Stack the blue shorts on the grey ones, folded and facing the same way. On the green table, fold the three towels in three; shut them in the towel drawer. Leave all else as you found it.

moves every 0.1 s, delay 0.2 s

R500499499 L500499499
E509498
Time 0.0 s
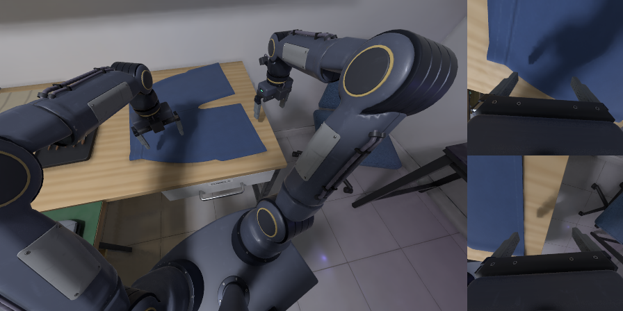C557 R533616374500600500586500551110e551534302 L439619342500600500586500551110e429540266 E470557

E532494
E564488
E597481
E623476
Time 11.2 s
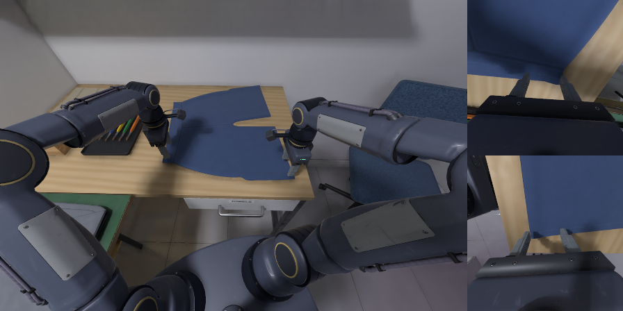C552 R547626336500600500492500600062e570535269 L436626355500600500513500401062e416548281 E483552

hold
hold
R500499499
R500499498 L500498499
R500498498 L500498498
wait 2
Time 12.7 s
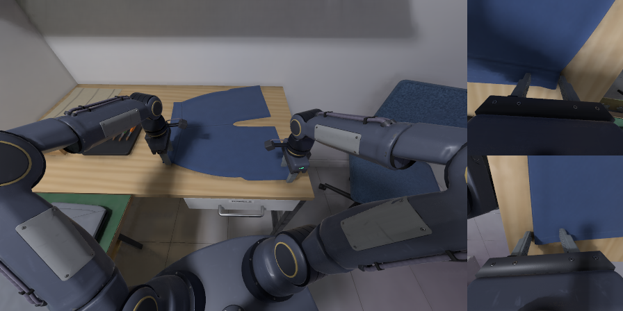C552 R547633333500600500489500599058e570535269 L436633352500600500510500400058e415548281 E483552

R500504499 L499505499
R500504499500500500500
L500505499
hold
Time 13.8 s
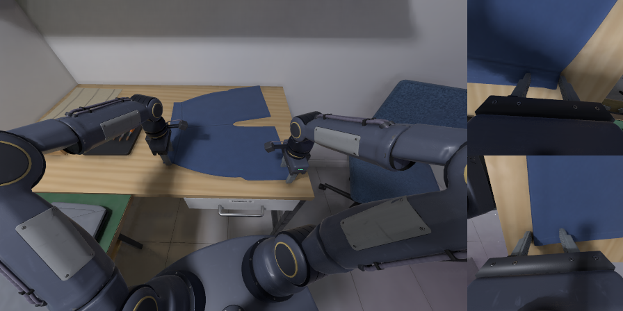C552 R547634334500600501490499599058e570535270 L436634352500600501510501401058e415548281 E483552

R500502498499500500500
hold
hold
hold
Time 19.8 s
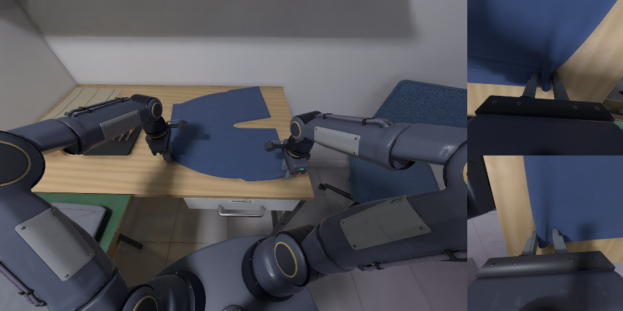C552 R546634334500600501490499599030e570535270 L436634352500600501510501401030e415548281 E483552

hold
R501502497499500500496 L499503498499500500496
hold
L499503497499500501497
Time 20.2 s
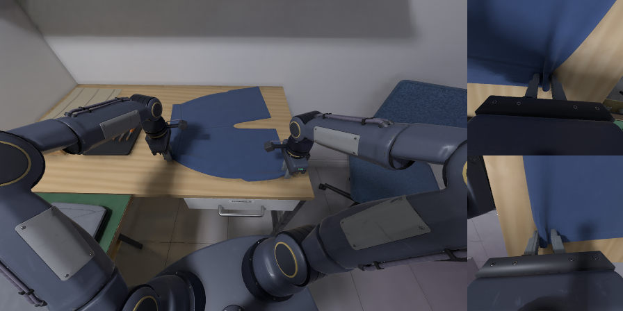C552 R546634334500600501490499599023e570535270 L436634352501600501510501401024e415548281 E483552

R500502498
R500502498499500500492 L499503498499500500495
hold
hold
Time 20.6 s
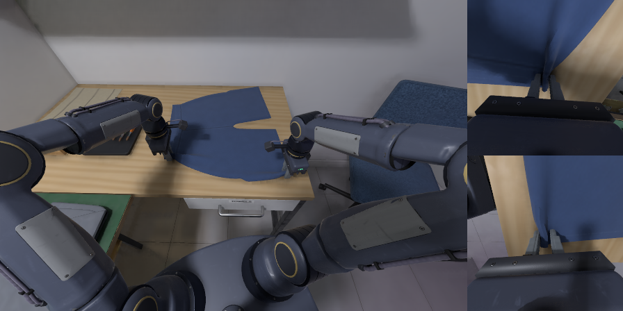C552 R546634334500600501489499599020e570535270 L436634352500600501510501400018e415548281 E483552

hold
R500502499499500499494 L499503498499500501495
hold
R500503499500500500500
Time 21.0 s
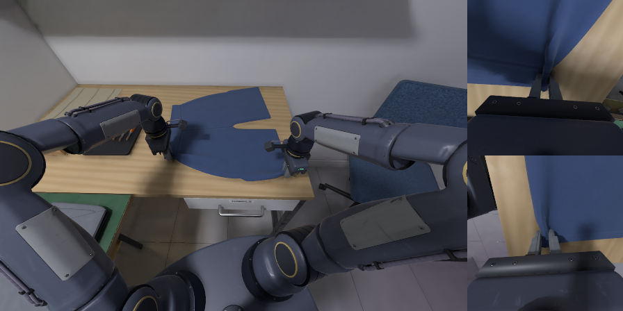C552 R546634334500600501489499599011e570535270 L436633352501600501510501400009e415548281 E483552

hold
R500503499500500500494 L499503498499500500495
L499503498499500500495
R500503498499500500495 L499504498
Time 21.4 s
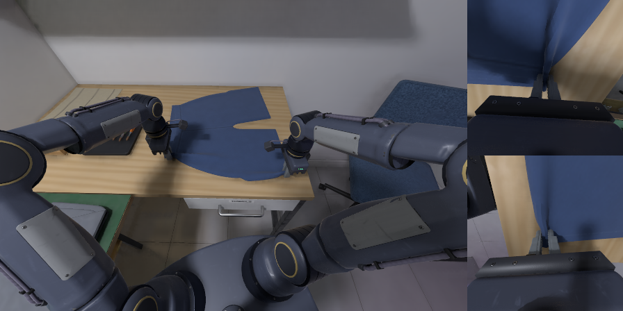C552 R546634334500600501489499599010e570535270 L436633352500600501510501400007e415548281 E483552

hold
hold
R500503498500500500500
R500503498500500500490
hold
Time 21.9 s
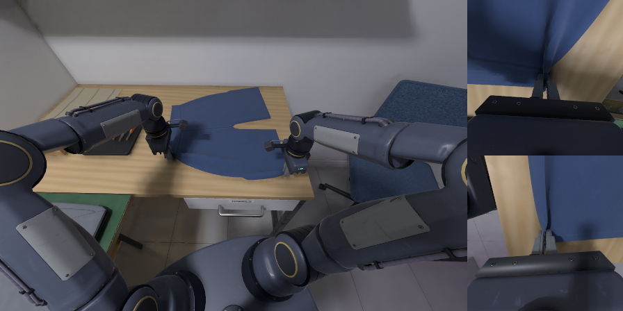C552 R546634334500600500489500599004e570535270 L437633352500600501510501400007e415548281 E483552

hold
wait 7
R500496497 L499497497
R501489496 L499491495
R501484496 L499486495
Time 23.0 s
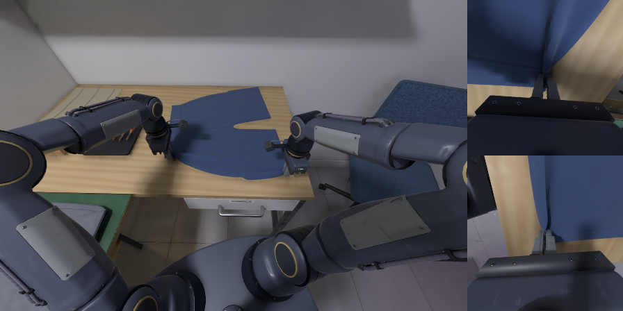C552 R546633333500600501489499599003e570535270 L436633352500600501510501400007e415548281 E483552

R500481495 L500484494
R501481491 L500485489
R502480487 L501487483
R502478485 L502488479
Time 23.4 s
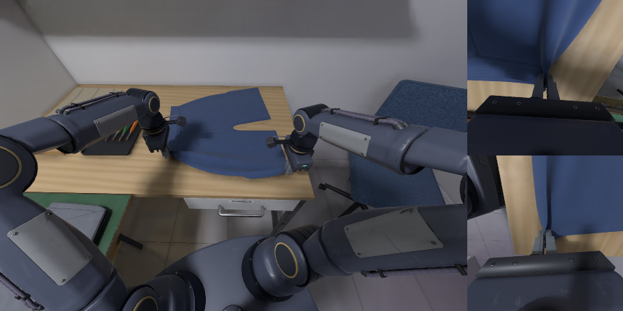C552 R547627332500600500489500599003e571535265 L436628350500600500510500400006e415547278 E483552

R501479485 L502488480
R501480486 L501488480
R501480486 L501488480
R501479485 L501488479
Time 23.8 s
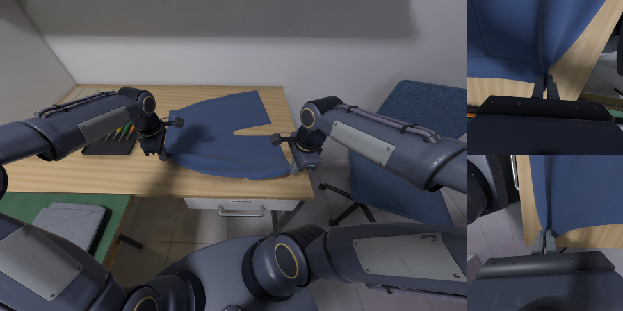C552 R547618326500600501489499599003e574537256 L437623342500600500510500400006e415543271 E483552

R502479485 L502488480
R502479485 L502488480
R501479485 L502488479
R501479486 L501488479
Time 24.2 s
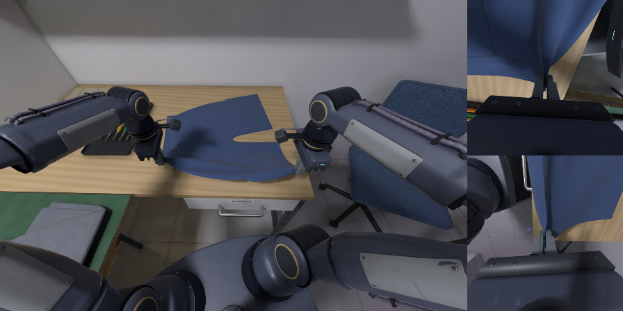C552 R548609320500600501489499599003e577540248 L438618334500600500510500400006e415539262 E483552

R501479486 L501488480
R502480486 L502489480
R502479485 L502488480
R502479485 L502488479
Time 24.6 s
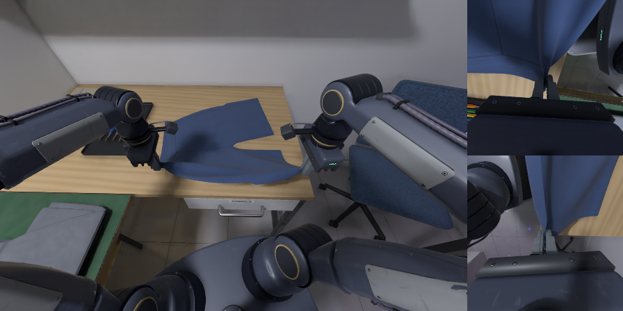C552 R548600314500600501489499599003e579543242 L439613325500600500510500400006e415537254 E483552

R501480486 L501489481
R501488491 L501493488
R500496497 L500497495
hold
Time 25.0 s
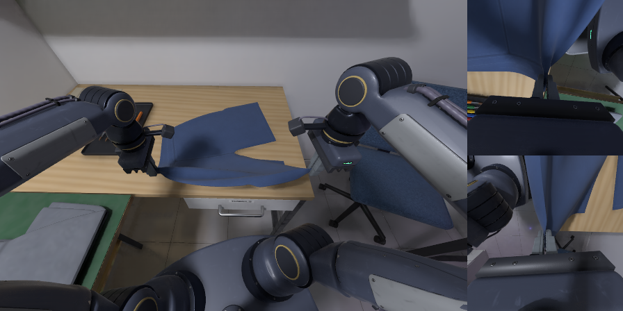C552 R549592309500600501489499599003e580545238 L440608318500600501510500400006e416535245 E483552

hold
R500499499
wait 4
R501491496 L500496500
R501481493 L499492502
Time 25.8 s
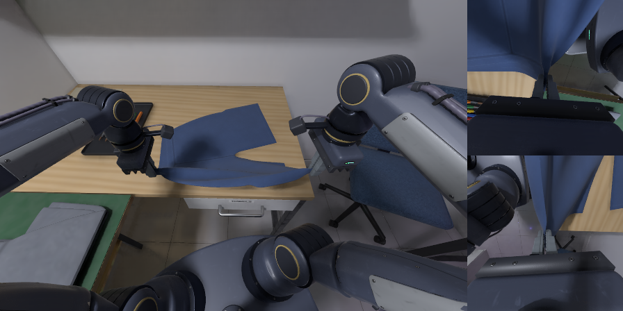C552 R549591308500600500489500599003e580545238 L440608317500600500510500400006e416535244 E483552

R502477491 L499490502
R502478494 L499491503
R500483506 L498493506
R498489520 L496496511
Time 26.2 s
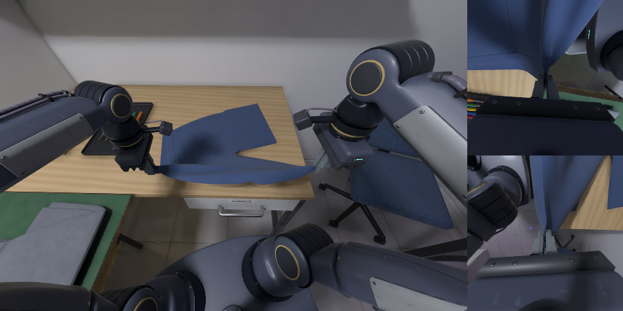C552 R549585306500600500489499599003e580546237 L440605318500600500510500400006e416535244 E483552

R497492527 L495497513
R497492528 L496497513
R497492527 L496496512
R497492526 L496496512
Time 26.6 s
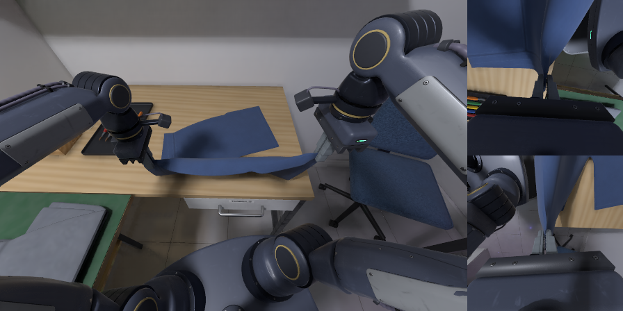C552 R549580313500600500489500599003e579542244 L439603322500600500510500400006e416535247 E483552

R497491527 L495496513
R497492528 L496497513
R497495528 L496498513
R497497528 L496498513
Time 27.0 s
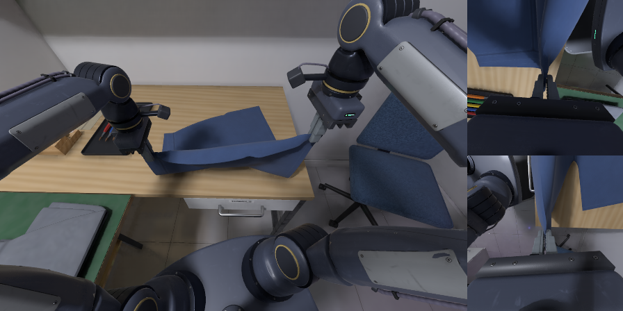C552 R547576324500600500489500599003e576538255 L437601327500600500510500400006e415536253 E483552

R497498528 L497499513
R497498529 L497499514
R497498530 L497499514
R497498529 L497499513
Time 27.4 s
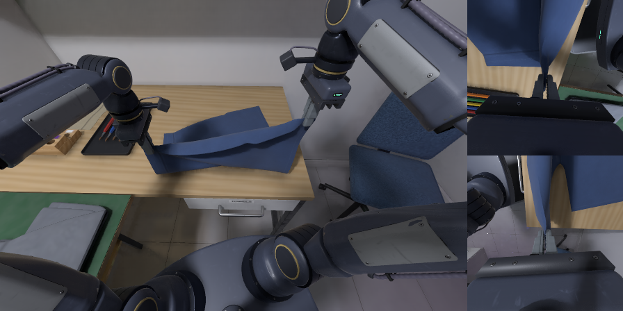C552 R545574336500600500489500599003e572536266 L436601333500600500510500400006e416538258 E483552

R496497528 L497499513
R496498527 L497499513
R496503527 L497501513
R496508527 L497503513
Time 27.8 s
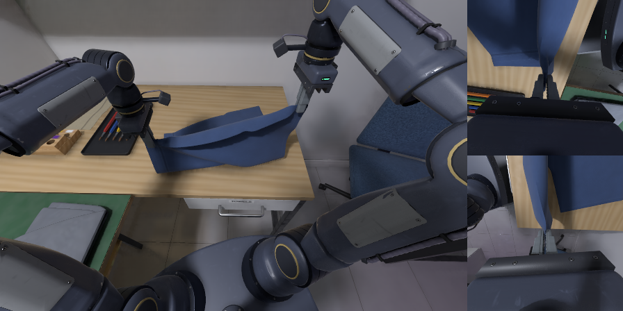C552 R544574349500600500489500599003e568535277 L435601340500600500510500400006e416539264 E483552

R496510527 L498504513
R496510527 L498503513
R496510526 L498503513
R496510527 L497504513
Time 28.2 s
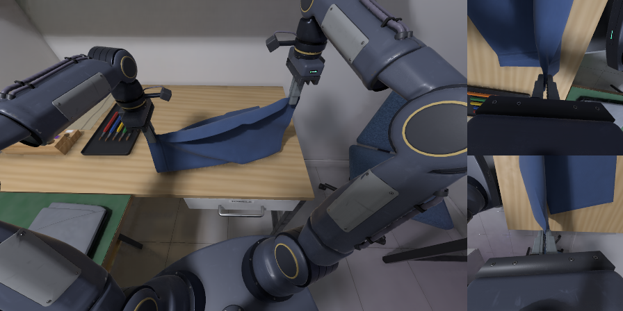C552 R542577362500600500489500599003e563536288 L434602346500600500510500400006e416542269 E483552

R496510527 L497504513
R495510527 L498504513
R495510527 L498503512
R496509524 L498503511
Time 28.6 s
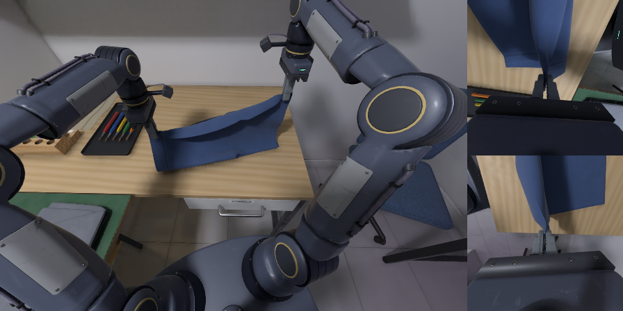C552 R540581373500600500489500599003e559538299 L433604352500600500510500400006e417544275 E483552

R498505514 L499502507
R499501504
hold
hold
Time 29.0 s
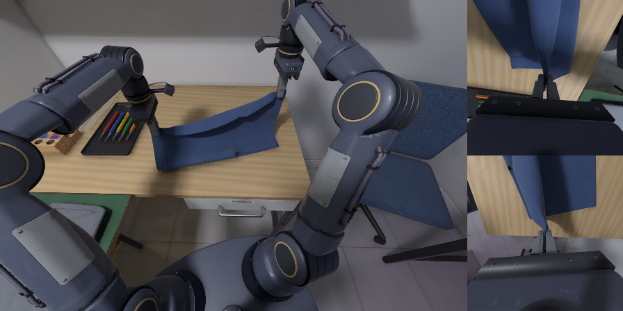C552 R538585383500600500489500599003e556542308 L432605357500600500510500400006e418547279 E483552

hold
hold
hold
hold
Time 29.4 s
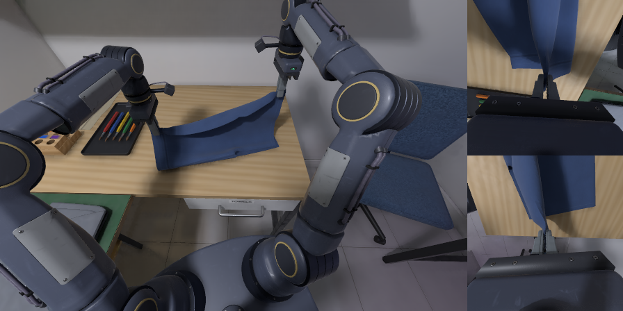C552 R538585383500600500489500599003e556542308 L432605357500600500510500400006e418547279 E483552

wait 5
R498506507500499500500 L499503502500499500500
R495514516500498500500 L498507506500498500500
R494519520500497500500 L497510508500498500500
R495518519500497500500 L498508508500498500500
R495517518501497500500 L498507507500498500500
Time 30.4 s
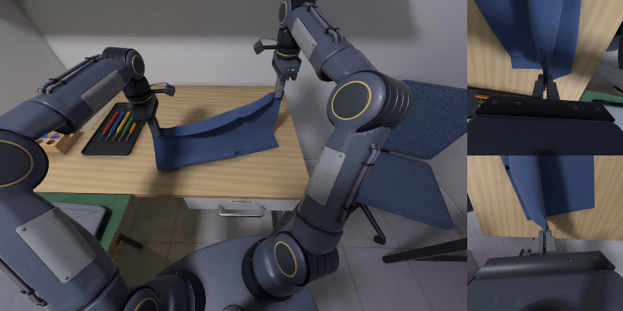C552 R537588387500600500488500599003e554544312 L432607358500600500511500401006e418548281 E483552

R494517518501497500500 L498508507500498500500
R494517519500497499500 L498509508501497500500
R494518519500498499500 L498509508501497500500
R494519519500498500500 L498508508500498500500
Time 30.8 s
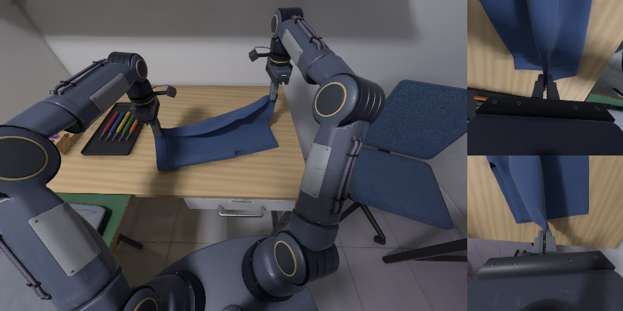C552 R535595394500600500484500599003e551549319 L431610361500600500514500401006e418550284 E483552

R495517518501497500500 L498508507500498500500
R495518516 L499510506
R495518514 L499510504
R495519513 L499511504
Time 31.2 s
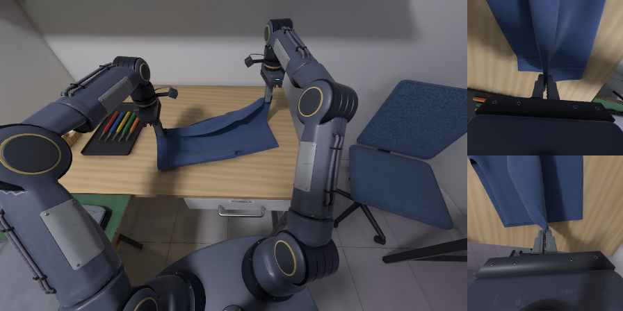C552 R532604404500600500480500598003e548556328 L430615366500600500518500402006e418553288 E483552

R496519512 L498511504
R496519512 L498510504
R496519512 L499510503
R496519513 L499511503
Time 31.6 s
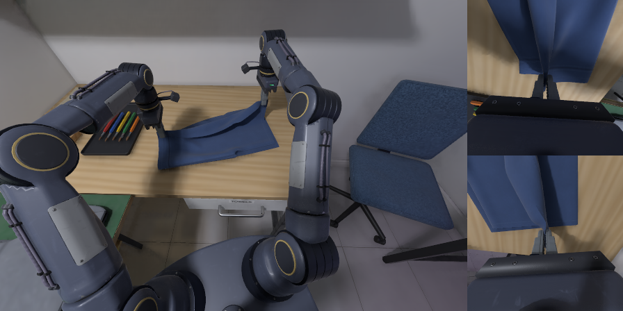C552 R530612409500600500479500598003e545562333 L430619368500600500518500402006e418555290 E483552

R496519512 L499511503
R496518509 L499510503
R497517507 L500510502
R498516506 L500509501
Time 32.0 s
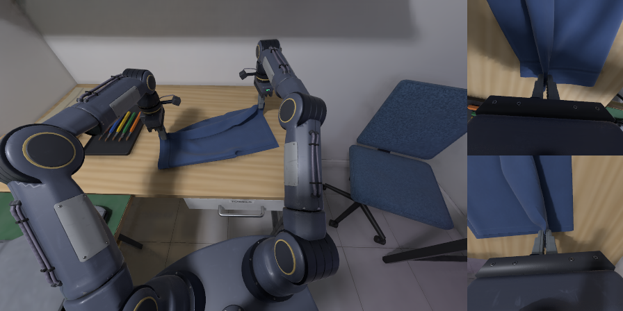C552 R528622416500600500479500598003e542570339 L430625370500600500518500402006e418557292 E483552

R499515505 L500508500
R499509503 L500505499
L500502499
hold
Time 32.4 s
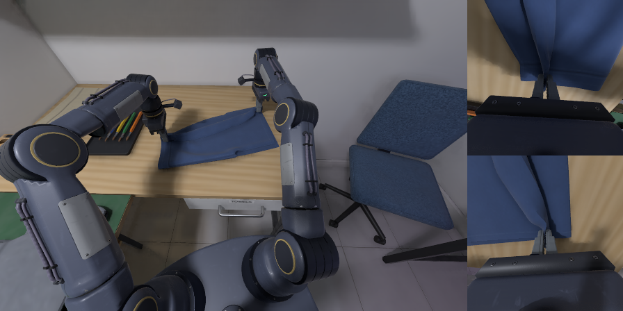C552 R528629419500600500479500598003e540576342 L430629371500600500518500402006e418558294 E483552

hold
R500500499501500501515 L500499500500500500507
R500500500502500501523 L500500500500500500521
R500500500502500500500 L500500500
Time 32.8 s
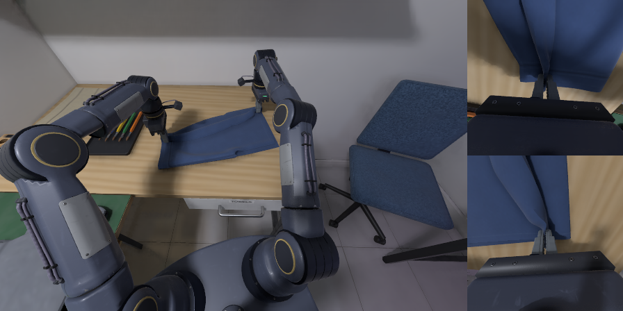C552 R527630420500600500479500598003e540576342 L430630371500600500518500402006e418558294 E483552

R499501500502500500537 L499500500500500500534
R500501500502500500500 L499500500
R500500502503500501500 L500500501
R499499507505500501500 L499500506
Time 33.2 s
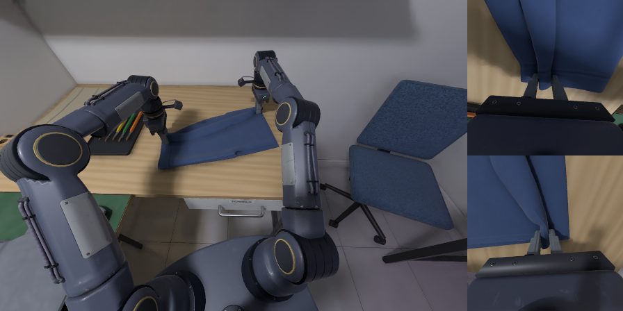C552 R527630420499600503479497598023e541575341 L429630371500600500518500402034e418559294 E483552

R497499511507500501500 L498500511
R497499514508500501500 L497499514
R497498514508500502500 L497499514
R497498514508500502500 L497499514
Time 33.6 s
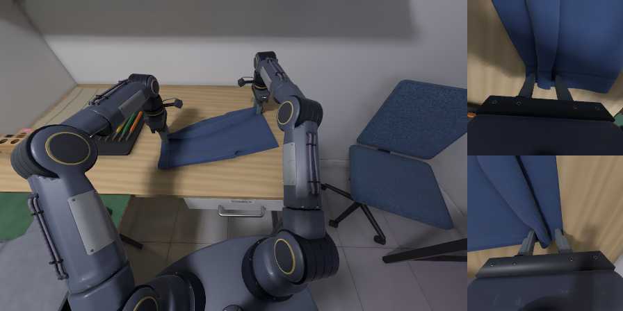C552 R527631423498600510479490597040e542573340 L429630374500600500518500402040e419561297 E483552

R497499514508500502500 L497500514
R497499514508500501500 L497500514
R497499514508500501500 L497499514
R496498514508500501500 L497499514
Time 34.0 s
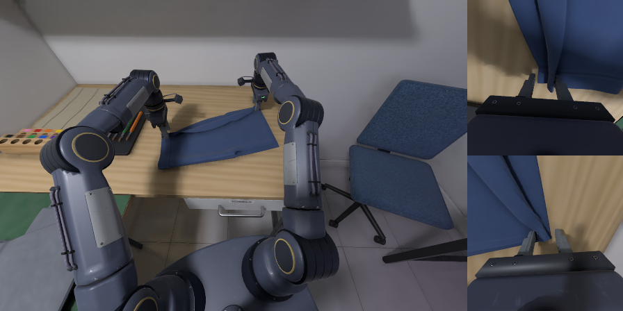C552 R525630431495597523480477595040e543573340 L428630382500600500518500402040e422567302 E483552

R497498513508500502500 L497500513
R498498508 L498500508
hold
R499499499
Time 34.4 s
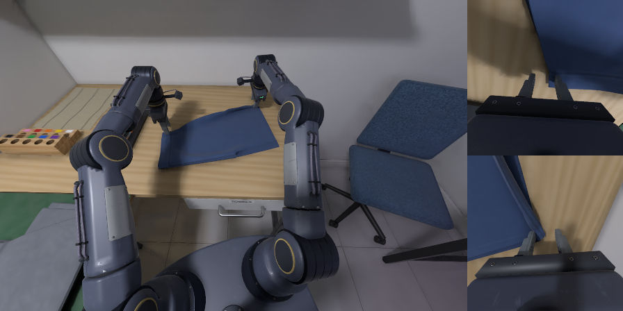C552 R524630437493594533480466592040e543573340 L426630388500600500518500402040e426575308 E483552

hold
hold
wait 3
R499499506504500500500 L500493499
R497498513507500501500 L500486499
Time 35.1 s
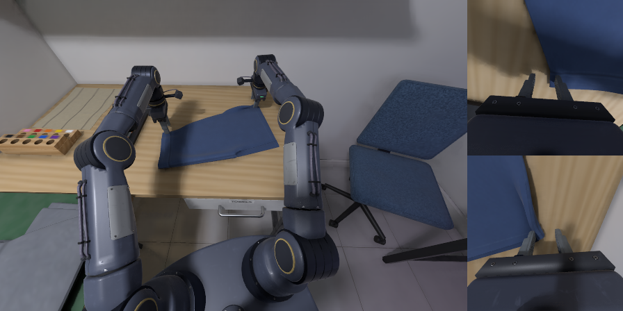C552 R524630437493594533480466592040e543573340 L426630388500600500518500402040e426577309 E483552

R496498516508500502500 L500483500
R497497514508500502500 L500484498
R498490508506500501500 L504482487
R500482502 L508480475
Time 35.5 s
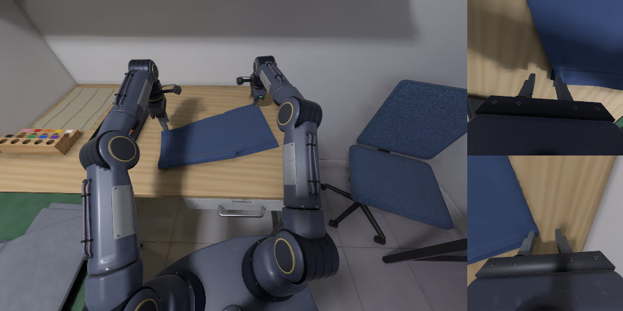C552 R523630443492591542481458589040e543575341 L426625388500600500518500402040e428577310 E483552

R500477499 L511477467
R499476498 L513476464
R499479495498502500503 L511479467500497500504
R500484491496506501500 L508486474500491500500
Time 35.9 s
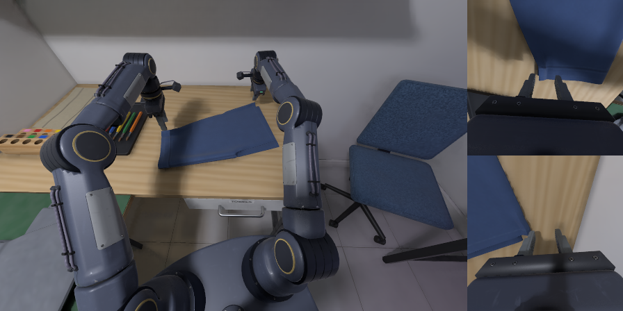C552 R523623445491589545481454587040e542574341 L430616378500600501518501402040e424565301 E483552

R500489487495509502507 L505492480499487499508
R500490486494510503500 L504494483499486499500
R500489485494510503505 L504494483500486500504
R500490485494510503500 L504494482500486500500
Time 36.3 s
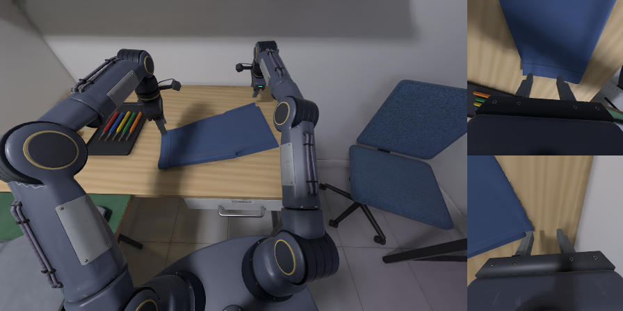C552 R522616441493591540491459591047e540574341 L433611368500600500531500405048e422554291 E483552

R500489485494510503504 L504493482500486500504
R500489485493510503500 L504493483500486500500
R499490485493510502504 L504494483500486500504
R499490485494510502500 L504494483500486500500
